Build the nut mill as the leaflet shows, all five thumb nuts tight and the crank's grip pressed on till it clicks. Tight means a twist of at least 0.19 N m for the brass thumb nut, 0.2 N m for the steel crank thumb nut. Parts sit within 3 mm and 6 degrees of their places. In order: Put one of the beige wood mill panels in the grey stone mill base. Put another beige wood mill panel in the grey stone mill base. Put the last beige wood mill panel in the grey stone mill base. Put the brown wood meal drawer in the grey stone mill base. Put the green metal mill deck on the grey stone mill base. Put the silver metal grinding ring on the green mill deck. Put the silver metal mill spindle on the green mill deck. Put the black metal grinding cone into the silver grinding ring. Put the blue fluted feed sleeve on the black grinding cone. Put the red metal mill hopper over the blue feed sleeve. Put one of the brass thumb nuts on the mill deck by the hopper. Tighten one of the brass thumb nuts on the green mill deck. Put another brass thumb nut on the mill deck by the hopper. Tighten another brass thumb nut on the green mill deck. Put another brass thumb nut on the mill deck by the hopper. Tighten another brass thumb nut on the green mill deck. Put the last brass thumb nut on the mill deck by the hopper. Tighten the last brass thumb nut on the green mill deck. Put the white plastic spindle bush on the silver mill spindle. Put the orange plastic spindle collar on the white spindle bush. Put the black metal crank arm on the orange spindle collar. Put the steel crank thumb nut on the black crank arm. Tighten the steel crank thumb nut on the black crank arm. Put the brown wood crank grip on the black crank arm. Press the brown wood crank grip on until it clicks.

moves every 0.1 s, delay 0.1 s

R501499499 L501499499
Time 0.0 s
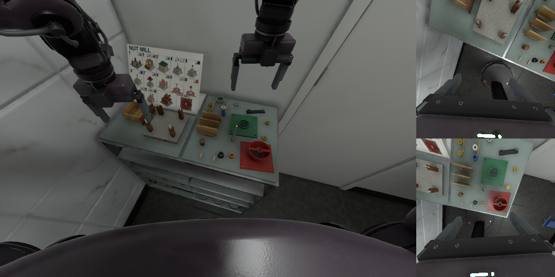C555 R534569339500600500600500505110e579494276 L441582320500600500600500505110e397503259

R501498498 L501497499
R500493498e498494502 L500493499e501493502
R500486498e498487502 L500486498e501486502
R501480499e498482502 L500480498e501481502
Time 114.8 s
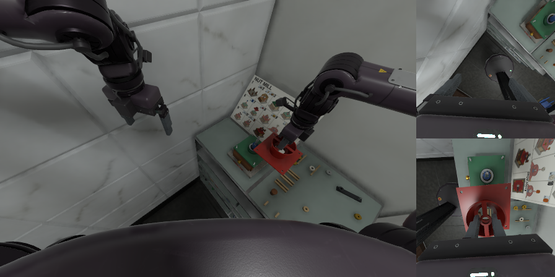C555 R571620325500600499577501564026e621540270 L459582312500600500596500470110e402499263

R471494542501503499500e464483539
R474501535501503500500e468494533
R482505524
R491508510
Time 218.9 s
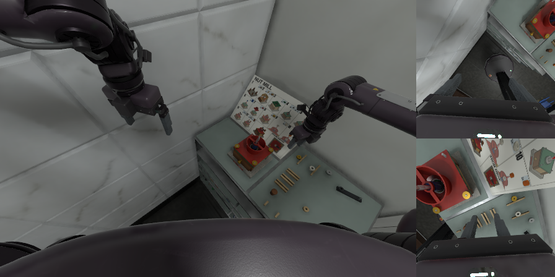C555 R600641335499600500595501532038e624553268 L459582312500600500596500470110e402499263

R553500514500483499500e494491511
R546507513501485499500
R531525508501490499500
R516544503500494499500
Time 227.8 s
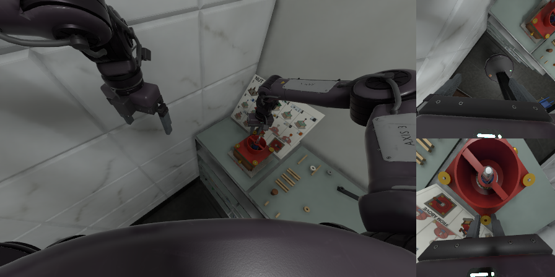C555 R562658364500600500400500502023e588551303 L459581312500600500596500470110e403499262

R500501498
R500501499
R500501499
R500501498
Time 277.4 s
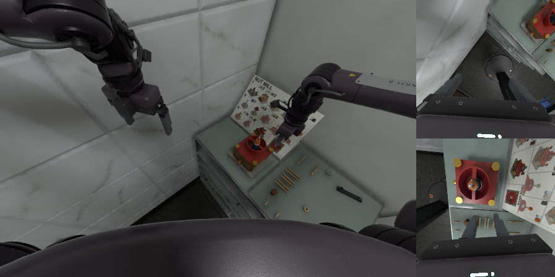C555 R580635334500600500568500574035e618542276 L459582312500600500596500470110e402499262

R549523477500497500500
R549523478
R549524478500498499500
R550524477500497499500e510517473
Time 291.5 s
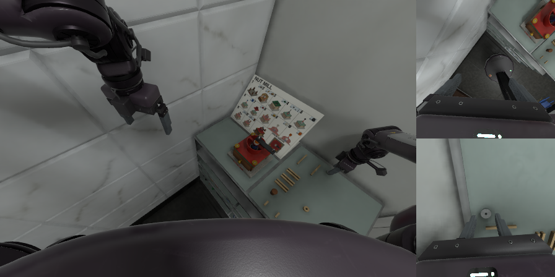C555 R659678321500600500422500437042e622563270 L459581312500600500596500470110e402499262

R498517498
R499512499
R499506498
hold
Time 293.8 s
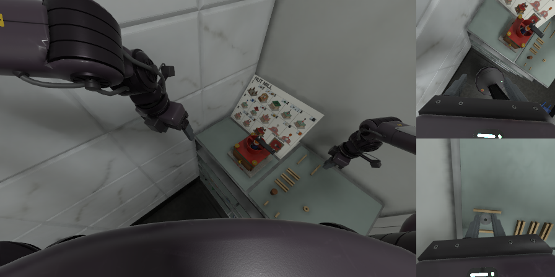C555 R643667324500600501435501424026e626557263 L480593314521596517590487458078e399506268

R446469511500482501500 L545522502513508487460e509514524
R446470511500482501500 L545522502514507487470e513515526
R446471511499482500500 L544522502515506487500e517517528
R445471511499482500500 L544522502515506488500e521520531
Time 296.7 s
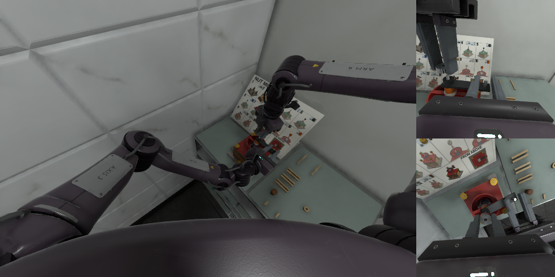C555 R558632343500600500531500405026e604537291 L573639329578517560561500421026e452588296

R500500498 L498499499
hold
L498499499
R499499499
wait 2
R499503498
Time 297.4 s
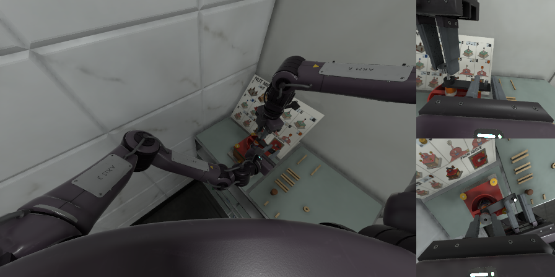C555 R558632343500600500531500405026e604537291 L573639329578517560561500421026e452588296

R499506498
R499506499
R499504499
hold
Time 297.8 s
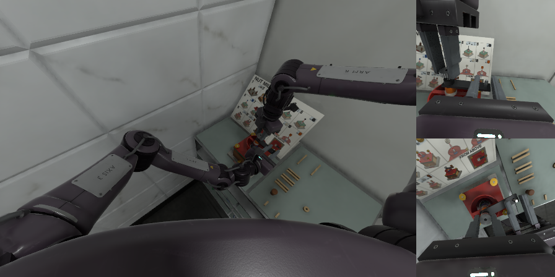C555 R558635343500600500531500405026e604538291 L573639329578517560561500421026e452588296

hold
hold
R499502499
R499505499 L499499499500500500474
hold
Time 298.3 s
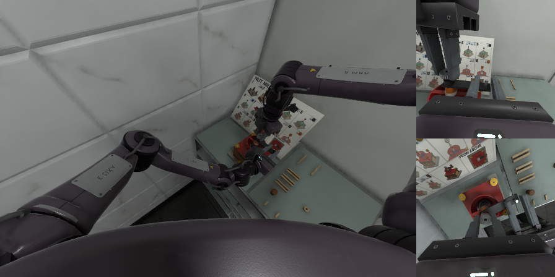C555 R558636343500600500531500405026e604538291 L573639329578517560561500421026e452588296

hold
hold
hold
hold
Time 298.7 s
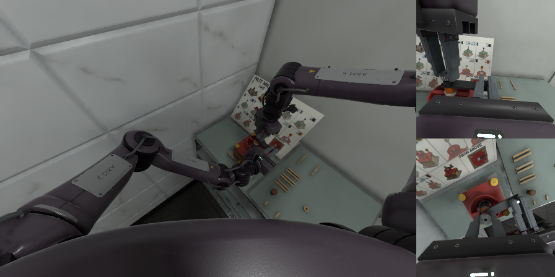C555 R558636343500600500531500405026e604539292 L573638329578517560561500421007e452588296

R499502498500504500500
R499502498500523500500 L498499500
R500501499500543501500 L498498500
R500501499500552501500 L498497500
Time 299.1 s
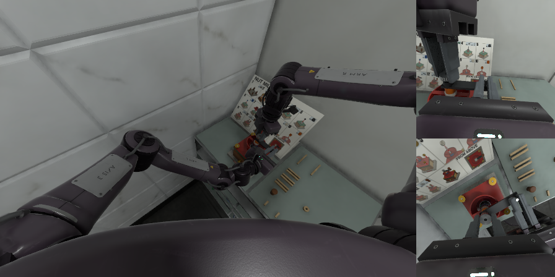C555 R558636343501600501516500401026e604540292 L573638329578517560561500421007e452588297

R500501499500555500500 L498496500
R500501499500555500500e499507502
R500501499500555500500e497498502
R500501498500555500500 L498499499
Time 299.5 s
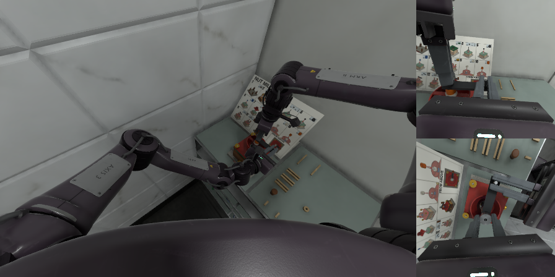C555 R558636343500600500441500420026e605543291 L572637329578517560561500421007e451588297

R500501498500555499500
R501501498500555500500e499500501
R501501498500556500500
R501501497500555499500e498501502
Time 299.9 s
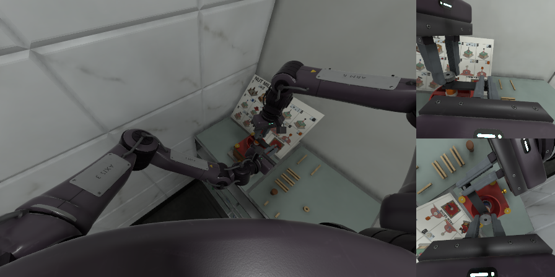C555 R558636343499600500401500489026e605543291 L572637329578517560561500420007e451588297

R501501497500555499500e497497502
R501501497500555499500
R501501497499555500500e498503502
R501501497499555500500e496499503
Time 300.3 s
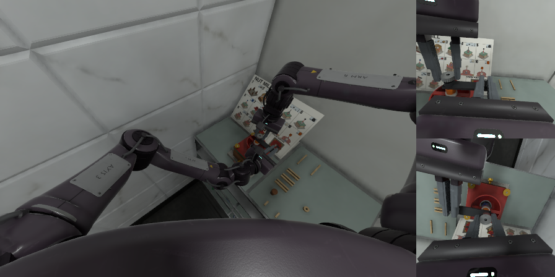C555 R559636343500600501425499566026e605543291 L572637329578517560561500420007e451588297

R501501497499555500500
R500501497499555499500e499504502
R500501497499555499500e498499502
R500501497499555499500
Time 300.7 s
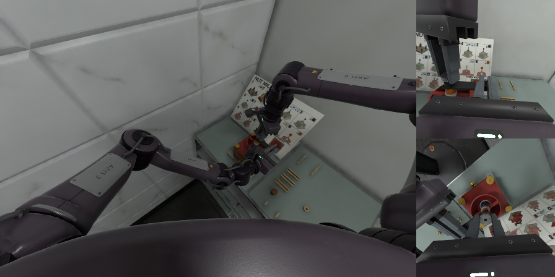C555 R559636343500600500498500600026e606543291 L572637329578517560561500420007e451588297

R500501496500555500500e497499502
R500501496500555500500e498497501
R500501497499555500500e498502502
R499501497499555500500e497502503
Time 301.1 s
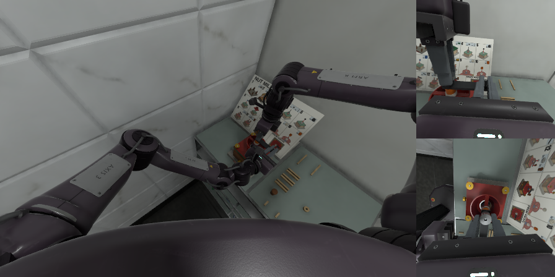C555 R559636343500600501572500569026e605542291 L572637329578517560561500420007e451588297

R499501497499555500500e498500502
R499501497499554500500
R499501497499550500511
R500501497500532500500
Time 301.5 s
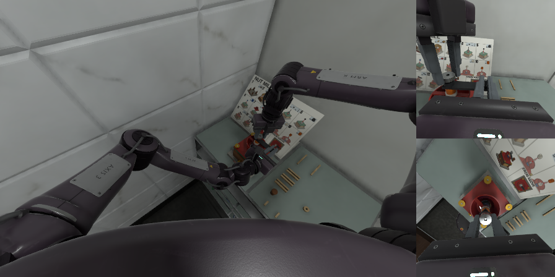C555 R558636343500600500600500494026e605543291 L572637329578517560561500421007e451588297

R500501497500512500500
hold
R499499499500496500500e497496502
R499498499500476500500e495493503
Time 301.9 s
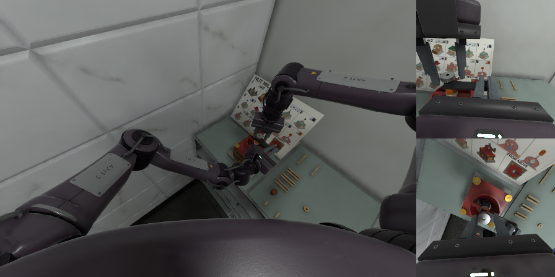C555 R558637342500600500594500466037e606545291 L572637329578517560561500421007e451588296

R499498499500454500500
R499498499500445500500
R500498499500443500500e496492502
R499498499500442500500
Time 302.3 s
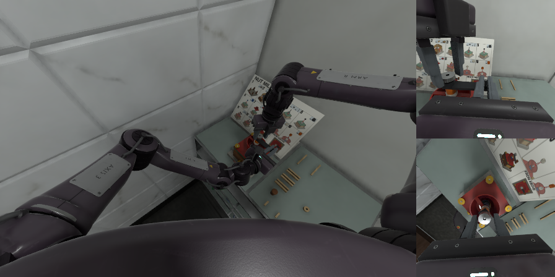C555 R559637343500600500598500522037e605542291 L572637329578517560561500421007e451588297

R498499499500443499500
R499499499500443499500e494491503
R499499499500442500500
R499498499500443500500
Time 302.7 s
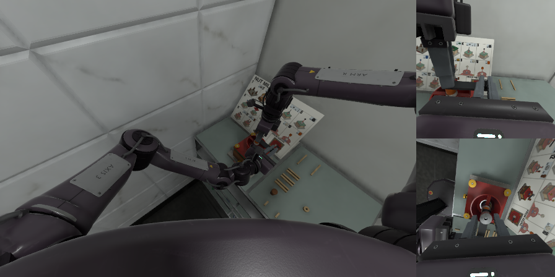C555 R559637343500600500546500589037e604538291 L572637329578517560561500421007e451588296

R499499498500443500500
R499499498500443500500
R499499499500443500500e500503501
R499499499501443500500
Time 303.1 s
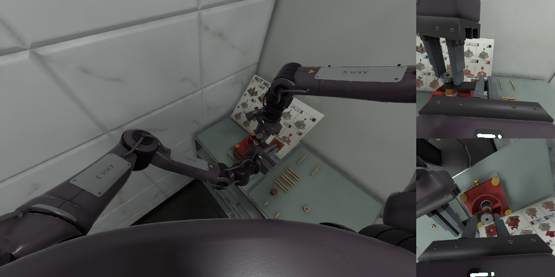C555 R559637343500600500462500592037e602535292 L572637329578517560561500421007e451588296

R500500499500443500500e500503501
R499499499500442500500
R499499499500443500500e497499502
R498498499501443500500e498502502
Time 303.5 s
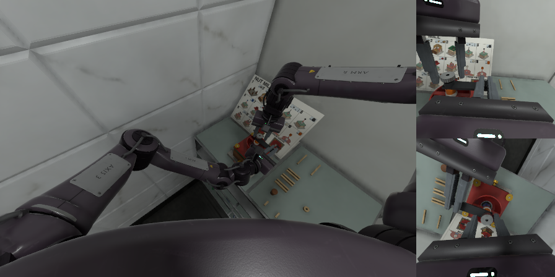C555 R559637343500600500405500530037e603536291 L572637329578517560561500421007e451588296

R499499499500443500500
R500499498500443500500e498501502
R499499499500443500500
R499499498500443500500e498501502
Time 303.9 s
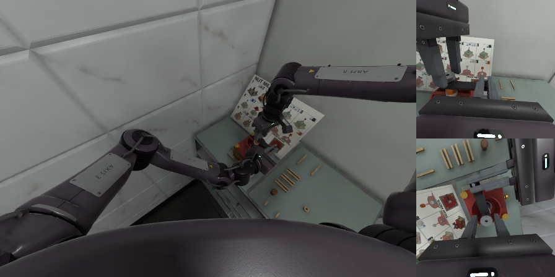C555 R559636343500600500416500446037e603536291 L572637329578517560561500421007e451588296

R499499499500443500500
R499499498500443500500e498501502
R499499499500443500500e499504502
R499500498500443500500
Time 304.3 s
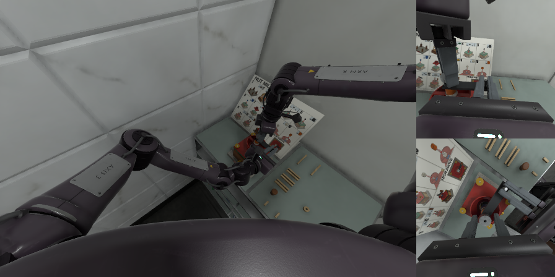C555 R559636343500600500486500401037e602535291 L572637329578517560561500421007e451588296

R499499499500447500463
R499498499500466500500
hold
hold
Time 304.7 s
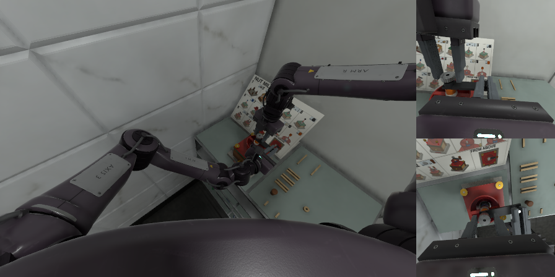C555 R559636343500600500555500416035e602534292 L572637329578517560561500421007e451588296

hold
hold
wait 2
R499499498500524500500
R499499498500548500500
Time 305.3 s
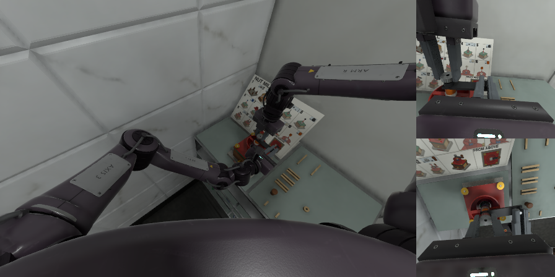C555 R559636343500600500556500417026e602534291 L572637329578517560561500420007e451588296

R499499498500557500500
R500499498500558500500
R500499498500558500500e501508501
R500499498500557499500
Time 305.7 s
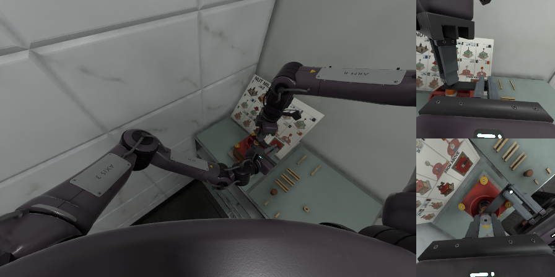C555 R558636343499600500480500402026e604539291 L572637329578517560561500421007e451588296

R499499498500557499500
R499499498500557499500
R500499498500557500500e499506502
R500499498500557500500e497497502
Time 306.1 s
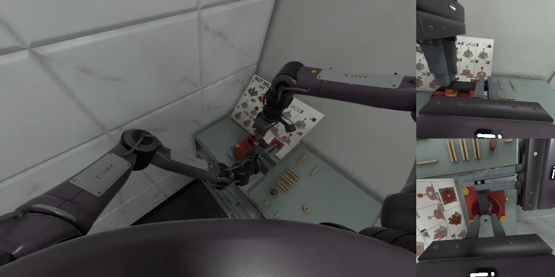C555 R558636343500600500413500451026e605542291 L572637329578517560561500421007e451587296

R500499498500558499500
R500499498500558499500e497503503
R500499498499557499500e498499502
R500499498499557500500
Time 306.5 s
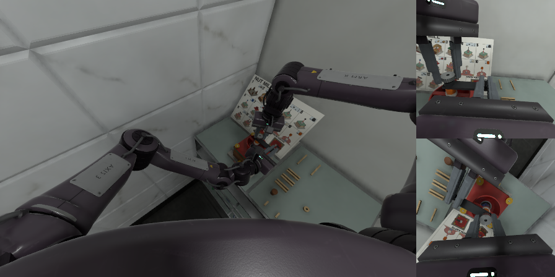C555 R558636343500600501407499536026e605543291 L572637329578517560561500420007e451588297

R500500498499557499500e497501503
R500500497499557499500e496497503
R500499497499557499500
R500499497499557500500e496499503
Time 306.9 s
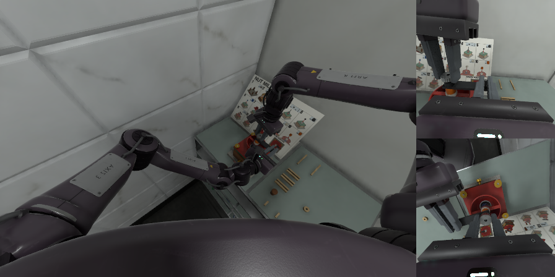C555 R558636343500600501467499594026e605542291 L572637329578517560561500420007e451588297

R500499497499558500500
R500500497499558500500e497503503
R500500497499557500500e496498503
R500500497499557500500
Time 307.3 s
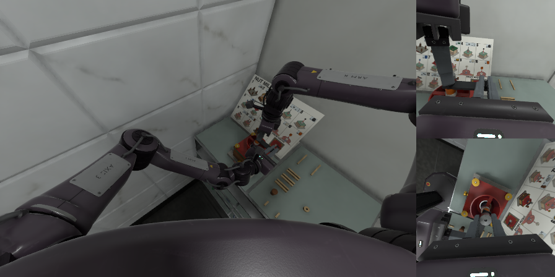C555 R558636343500600501551500586026e605543291 L572637329578517560561500420007e451587296

R499500497499557500500e498500502
R500499497499557500500e497497502
R499499497499557500500
R499499497500554500510e500506501
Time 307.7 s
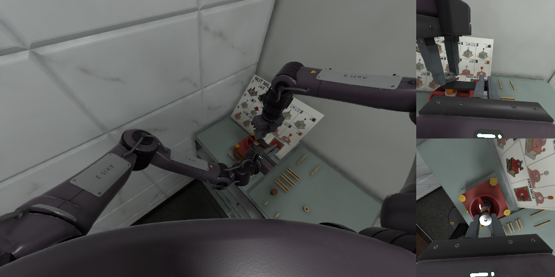C555 R558636343500600500599500517026e605542291 L572637329578517560561500420007e451588297

R499499497500533500500
R499499497499511500500
hold
R499499498500500500500
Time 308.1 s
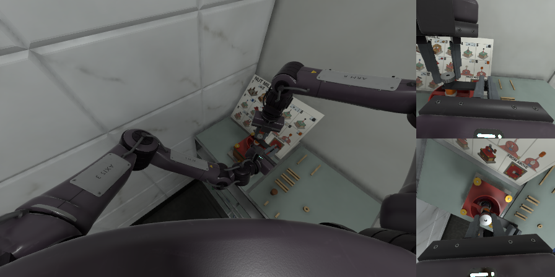C555 R558636343500600500594500466028e605544291 L572637329578517560561500421007e451588296

hold
R499499499500496500500
R499499499500475500500
R499499499500454500500
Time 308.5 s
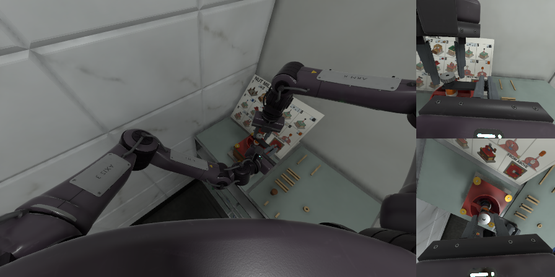C555 R558636343500600500595500468036e605544291 L572637329578517560561500421007e451588297

R499499499500445500500e496491502
R499499499500443500500
R499499499500442500500
R498499498500443500500e495490502
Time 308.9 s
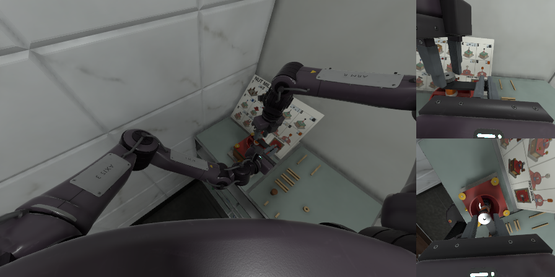C555 R559637343500600500590500543036e605541291 L572637329578517560561500421007e451588296

R499499498500443500500
R499499499501443500500
R499499499501443500500
R499499498500443499500
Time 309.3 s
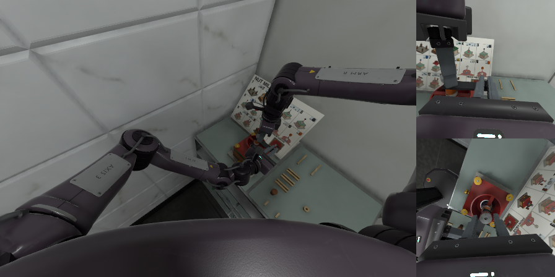C555 R559637343500600500526500597036e603537291 L572637329578517560561500421007e451588296

R499499498500443499500e496498503
R499499499500443500500e500504501
R499499499500443500500
R500499499500443500500e500503501
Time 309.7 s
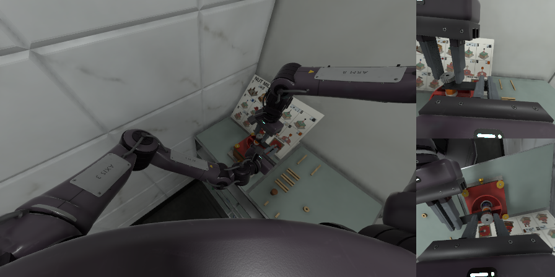C555 R558637343500600500442500582036e603536291 L572637329578517560561500421007e451588297

R499499499500443500500
R499499499500443500500e498500502
R499499499500442500500
R499499498500442500500e499500501
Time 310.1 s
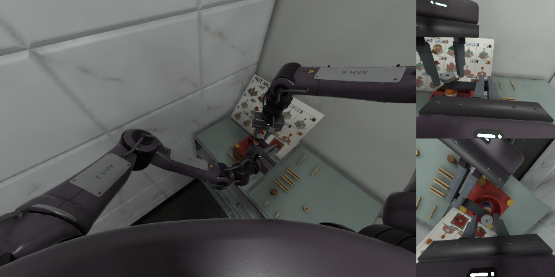C555 R558637343500600500400500509036e602536292 L572637329578517560561500421007e451588296

R499499498500443500500e500504501
R499499499500443500500
R499499499500443500500e500502501
R499499499500443500500
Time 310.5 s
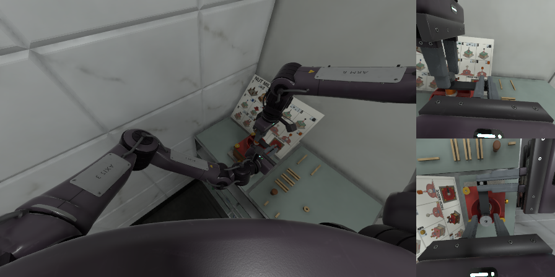C555 R559637343500600500429500430036e602536292 L572637329578517560561500421007e451588297

R499499499500443500500e500503501
R499499499500443500500
R499499498500443500500
R499499498500446500464
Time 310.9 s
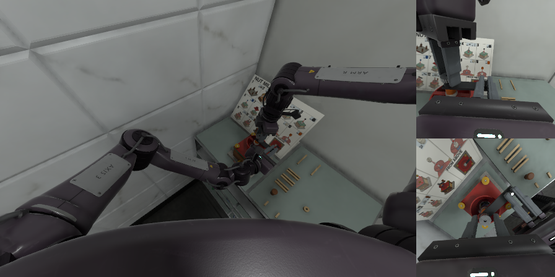C555 R559637343500600500508500400036e603536291 L572637329578517560561500421007e451588296

R499499499500467500500
R499499499500489500500
hold
R499499499500500500500
